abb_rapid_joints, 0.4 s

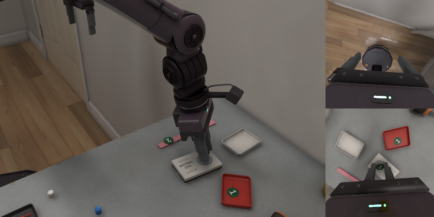R joints 55 93 -94 84 -43 -7 143, 328 -650 44, 13 -23 -97, -87 -50 0, 24. L joints 11 -8 -29 96 -4 -109 34, 444 -4 98, 0 0 -100, 0 -100 0, 110. Torso joints 797. Camera -122 -988 575, 55 58 -60, 72 -69 0
T_ROB_R: MoveAbsJ [55.3,93.5,-93.8,84.3,-42.7,-6.6,142.7], vmax, fine, tool0;
T_ROB_R: g_MoveTo 24.3;
T_ROB_L: MoveAbsJ [10.8,-7.6,-29.4,95.8,-3.6,-108.9,33.7], vmax, fine, tool0;
T_ROB_L: g_MoveTo 110.0;
Set_torso [797.5];

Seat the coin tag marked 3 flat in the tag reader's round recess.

T_ROB_R: MoveAbsJ [55.9,90.0,-92.8,77.2,-48.0,0.2,140.3], vmax, fine, tool0;
T_ROB_R: g_MoveTo 22.5;
T_ROB_L: MoveAbsJ [10.9,-7.6,-29.4,95.7,-3.6,-108.9,33.7], vmax, fine, tool0;
